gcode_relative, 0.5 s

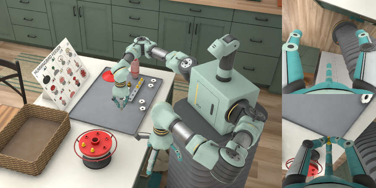R 346 -400 144, 0 0 -100, -63 77 0, 7, tips 0 -11 146, 10 5 147, -10 6 147. L 429 142 324, 0 0 -100, 0 -100 0, 142, tips 0 82 147, 71 -41 147, -71 -41 147. Base. Camera 921 884 1362, -37 -68 -63, -88 47 1

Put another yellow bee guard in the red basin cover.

T1 G91 G1 X89.8 Y100.1 Z32.6 A0.0 B0.0 C0.0 S0.0
